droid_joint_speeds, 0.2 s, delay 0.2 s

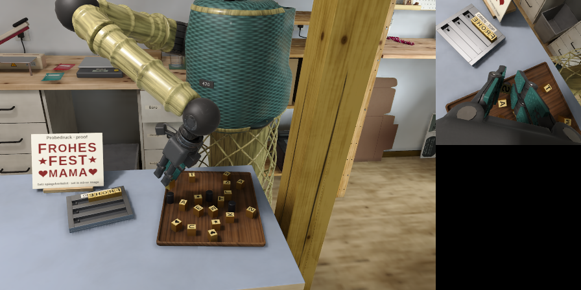R joints 108 1 66 94 -70 -96 3, 628 128 946, -7 -49 -87, -99 14 0, 21. Torso joints 630. Base. Camera 1269 607 1460, -79 -40 -47, -48 88 4

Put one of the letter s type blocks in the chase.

[0.10, 0.44, -0.17, 0.34, -0.69, 0.31, -1.17, 1.00, -0.005, 0.000, 0.000, 0.00]
